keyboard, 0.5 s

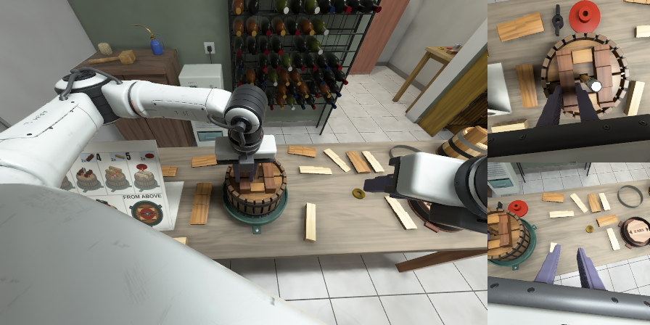R 268 285 175, 15 85 51, 96 0 -30, 36. L 2 415 295, -1 98 18, 100 0 5, 28. Base. Camera 576, 0 76 64, 100 0 0

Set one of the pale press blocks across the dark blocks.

R> a2 f12 w17 L> r18 s2 z15
